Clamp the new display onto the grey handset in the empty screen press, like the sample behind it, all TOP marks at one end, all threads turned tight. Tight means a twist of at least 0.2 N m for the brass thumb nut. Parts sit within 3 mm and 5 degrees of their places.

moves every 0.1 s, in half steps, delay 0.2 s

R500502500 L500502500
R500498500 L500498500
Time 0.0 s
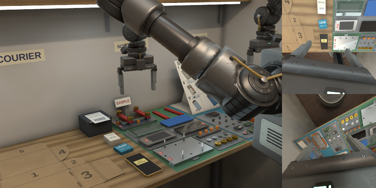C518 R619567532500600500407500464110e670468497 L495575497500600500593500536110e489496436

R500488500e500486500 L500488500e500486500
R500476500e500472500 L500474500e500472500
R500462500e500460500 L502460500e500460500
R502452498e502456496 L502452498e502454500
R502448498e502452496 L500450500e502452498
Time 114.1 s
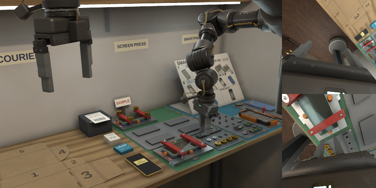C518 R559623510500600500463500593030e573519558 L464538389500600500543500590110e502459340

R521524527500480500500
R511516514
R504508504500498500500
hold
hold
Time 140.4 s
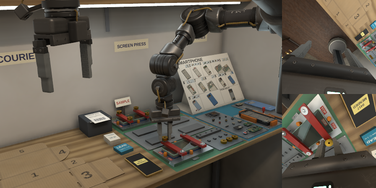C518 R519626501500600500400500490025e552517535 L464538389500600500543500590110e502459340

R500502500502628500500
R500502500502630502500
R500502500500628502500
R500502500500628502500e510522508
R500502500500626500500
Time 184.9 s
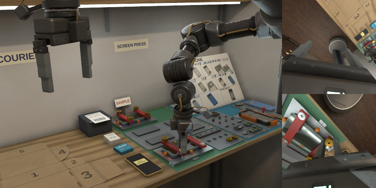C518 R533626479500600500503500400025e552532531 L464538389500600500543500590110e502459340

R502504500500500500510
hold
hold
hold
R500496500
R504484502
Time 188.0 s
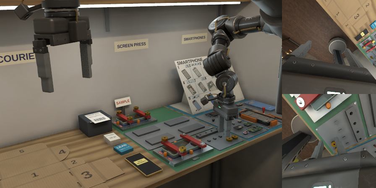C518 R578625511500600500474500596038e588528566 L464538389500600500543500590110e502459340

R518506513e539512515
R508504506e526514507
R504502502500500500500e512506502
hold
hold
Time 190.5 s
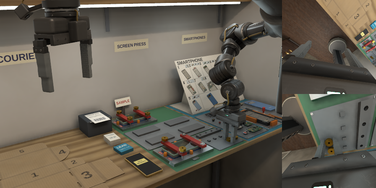C518 R586635516500600500443500582025e601537570 L464538389500600500543500590110e502459340

R484462499500492500500
R466452499500480500500
R444458498500458500500
R430472498500438500500e449466484
R426484497500424500500e449474480
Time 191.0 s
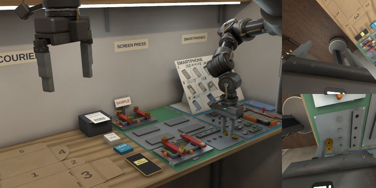C518 R582627516499600499435500576025e598532570 L464538389500600500543500590110e502459340

R428488497500422500500e451476478
R428490497500420500500
R428490497500420500500
R428494497500418502500
R426496497500422502500
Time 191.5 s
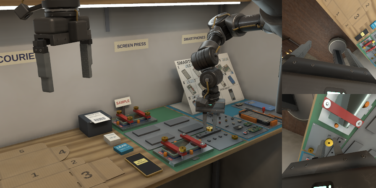C518 R563623516500600500402500520025e585525565 L464538389500600500543500590110e502459340

R424498497500430500500
R422500497500442500500
R432506498500466502500e461488473
R450510498500486502500e471498477
R474512499
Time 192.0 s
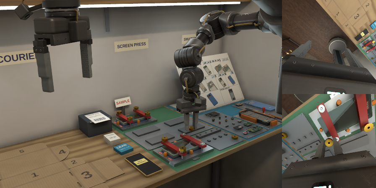C518 R544622515500600500408500461025e575522559 L464538389500600500543500590110e502459340

R492510500
hold
hold
hold
R500502500
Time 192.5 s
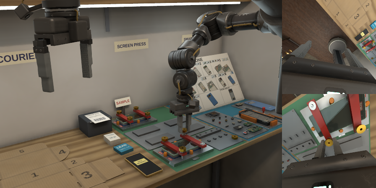C518 R539623515500600500409499459025e571522556 L464538389500600500543500590110e502459340

hold
hold
R500504500
R500508500
R500510500
R500510500
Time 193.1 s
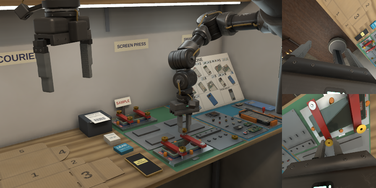C518 R539624515500600500409499459025e571522556 L464538389500600500543500590110e502459340

R500510500
R500510500
R500502500
hold
hold
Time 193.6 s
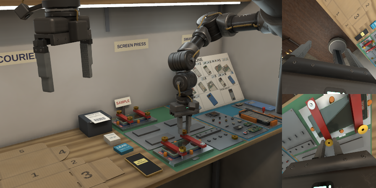C518 R539625515500600500409500459025e571523556 L464538389500600500543500590110e502459340

hold
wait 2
R500502500500550500500
R500502500500600500500
R500502500500626500500
R500502500500626500500
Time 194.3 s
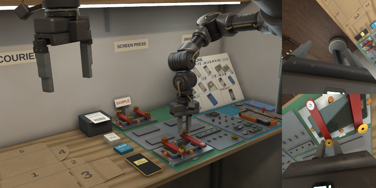C518 R539625515500600500405500469025e571524556 L464538389500600500543500590110e502459340

R500502500500626500500
R500502500500628500500e506512502
R500502500500628500500
R500502500500628500500
R500502500500628500500
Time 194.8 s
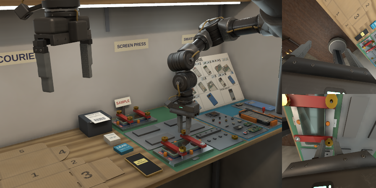C518 R539625515500600500430500571025e574529557 L464538389500600500543500590110e502459340

R500502500500628500500e500500500
R500502500500628500500
R500502500500628500500e500500500
R500502500500630500500e498494500
R500502500500630500500
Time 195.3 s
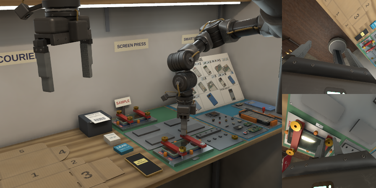C518 R539625515500600500522500597025e575531557 L464538389500600500543500590110e502459340

R502502500500628500500e502506500
R502502500500626500500e498496500
R502502500500630500500
R502502500500628500500e502504500
R500502500500630500500e498500498
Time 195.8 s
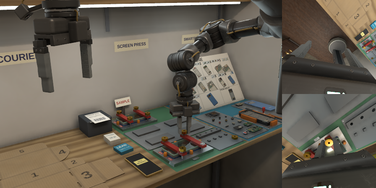C518 R539625515500600500599500511025e575531557 L464538389500600500543500590110e502459340

R500502500500628500500e498494500
R500502500500628500500
R500502500500620500510e504504502
R502502500500580500500
hold
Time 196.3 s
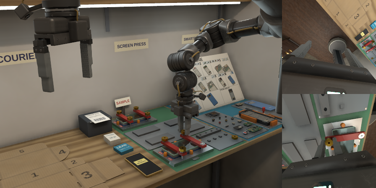C518 R539625515500600500563500422025e575532557 L464538389500600500543500590110e502459340

R502504500500506500500
R500502500500492500500
R498502500500450500500e494486500
R498502500500404500500
R500502500500378500500
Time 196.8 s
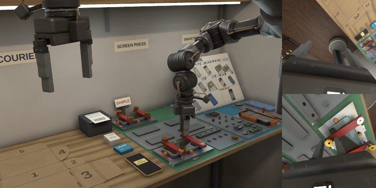C518 R539625515500600500522500402035e575532557 L464538389500600500543500590110e502459340

R502502498500374500500
R500502500500372500500e488476496
R500502500500372500500
R500502500500372500500
R500502500500372500500
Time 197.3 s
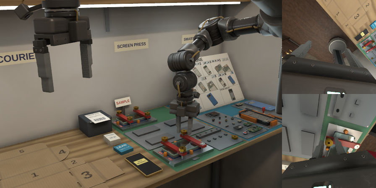C518 R539626515500600500593500464035e573528556 L464538389500600500543500590110e502459340

R500502500500372500500e488476494
R500502500500372500500
R500502500500374500500
R500502500500372500500
R500502500500370500500e488480492
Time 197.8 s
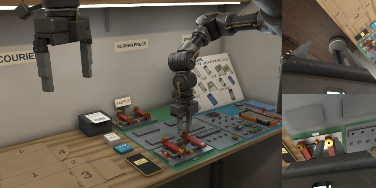C518 R539625515500600500573500568035e570522555 L464538389500600500543500590110e502459340

R502502500500372500500e496490498
R500502500500372500500
R502502500500374500500e500498500
R500500500500372500500e504500504
R500502500500372500500
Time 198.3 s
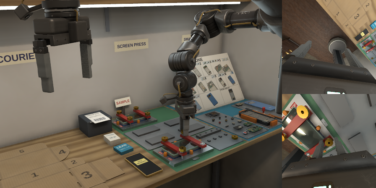C518 R539626515500600500470500596035e568519554 L464538389500600500543500590110e502459340

R500504500500372500500e502502502
R500502500500372500500e502500502
R502502500500372500500
R500502500500382500485
R500502500500422500500
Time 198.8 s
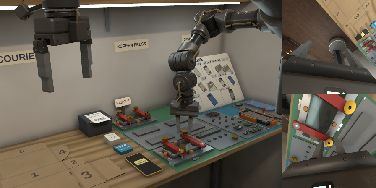C518 R539626515499600500403499526035e568519554 L464538389500600500543500590110e502459340

R500502500500468500500
hold
hold
R500502500500500500493
R500502500500500500504
hold
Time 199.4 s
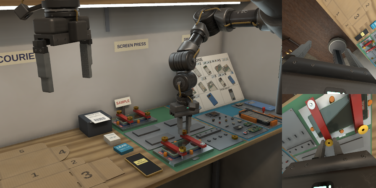C518 R539626515499600500409499459025e567517553 L464538389500600500543500590110e502459340

hold
R500502500500550500500
R500502500500600500500
R500502500500626500500
R500502500500628500500
R500502500500628500500e510516506
R500502500500628500500
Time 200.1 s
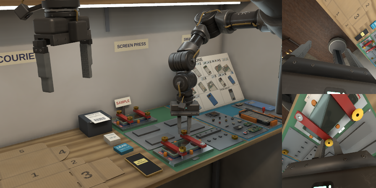C518 R539626515499600500400499501025e569520554 L464538389500600500543500590110e502459340

R500502500500628500500
R500502500500628500500
R500502500500628500500e508516504
R500502500500630500500
R500502500500628500500
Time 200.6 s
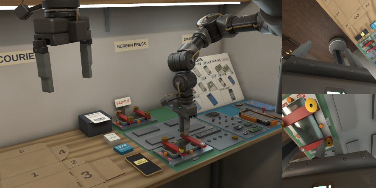C518 R539626515500600500467500594025e572525556 L464538389500600500543500590110e502459340

R500502500500626500500
R500502500500626500500
R500502500500628500500e508514502
R500502500500628500500
R500502500500630500500e500500500
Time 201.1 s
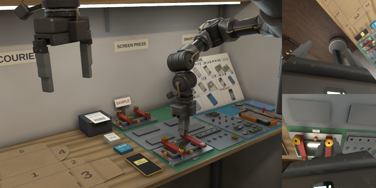C518 R539626515500600500562500578025e574530557 L464538389500600500543500590110e502459340

R500502500500628500500e498496500
R500502500500628500500
R500502500500630500500e502504500
R500502500500628500500e498496500
R500502500500628500500
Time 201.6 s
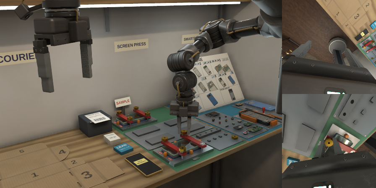C518 R539626515500600500597500477025e575532557 L464538389500600500543500590110e502459340

R500502500500620500510
R500502500500580500500
hold
hold
R502504500500492500500e496494498
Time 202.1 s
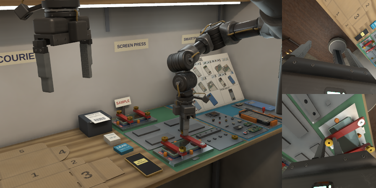C518 R539626515500600500523500403028e576534557 L464538389500600500543500590110e502459340

R502504500500450500500e494488498
R500502500500404500500
R500502500500378500500
R500502500500372500500e488480496
R500502500500372500500
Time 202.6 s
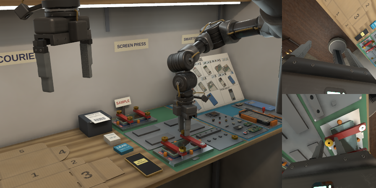C518 R539626515500600500551500414035e575532557 L464538389500600500543500590110e502459340

R500500500500372500500
R500502500500374500500
R500502500500372500500e488476496
R502502500500370500500
R500500500500372500500
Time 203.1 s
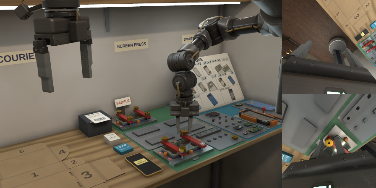C518 R539626515500600500600500496035e573528556 L464538389500600500543500590110e502459340

R500502500500372500500
R500502500500374500500e488476494
R500502500500374500500
R500502500500372500500
R502502500500372500500
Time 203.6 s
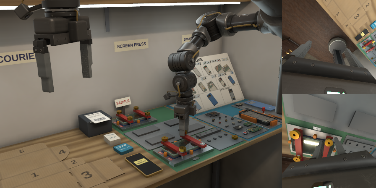C518 R539626515500600500536500593035e570522555 L464538389500600500543500590110e502459340

R500502500500370500500e500498500
R500502500498372500500
R502504500498374500500e504506502
R500502500500372500500
R500502500500370500500e498500498
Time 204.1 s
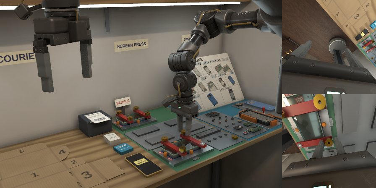C518 R539626515500600500440500580035e568519554 L464538389500600500543500590110e502459340

R500500500500372500500e502500502
R502502500500382500485
R500502500500422500500
R500502500500468500500
hold
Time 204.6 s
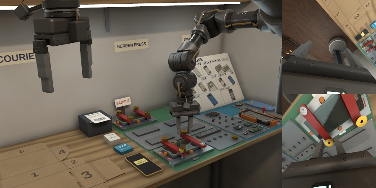C518 R539626515500600500404500472035e568519554 L464538389500600500543500590110e502459340

hold
R500502500500500500493
R500502500500500500504
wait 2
R500504500500550500500
R500504500500600500500
R500504500500626500500
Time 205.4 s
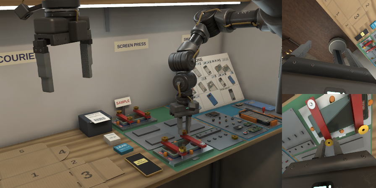C518 R539626515500600500408500460025e568518554 L464538389500600500543500590110e502459340

R500504500500628500500
R500504500500630500500
R500504500500630500500e510516506
R500504500500630500500
R500504500500628500500
